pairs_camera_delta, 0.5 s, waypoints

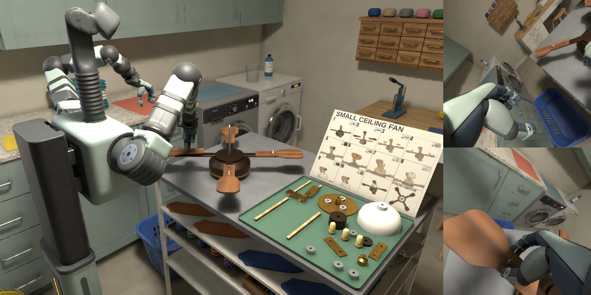R -150 4 1425, -10 96 27, 3 -26 96, 32, tips 12 15 104, 20 60 105, 6 60 105, -8 36 47. L -331 -200 1472, 2 91 42, -60 35 -72, 48, tips 13 -9 104, 17 -70 106, 4 -70 105, -10 -71 103. Base. Camera 712, -1 -91 -42

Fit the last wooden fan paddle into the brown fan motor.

R: position x=+0 y=+8 z=+4 grip=-15 thumb thumb_x=+1 thumb_y=+6 thumb_z=-1 index index_x=+0 index_y=-2 index_z=-1 middle middle_x=+0 middle_y=-2 middle_z=-1 ring ring_x=+0 ring_y=+0 ring_z=+0 | L: position x=+0 y=+0 z=+0 grip=+1 thumb thumb_x=+0 thumb_y=+0 thumb_z=+0 index index_x=+1 index_y=+0 index_z=-1 middle middle_x=+0 middle_y=-1 middle_z=+1 ring ring_x=+0 ring_y=+0 ring_z=+0 | base forward=+0 left=+0 turn_left=+0.0
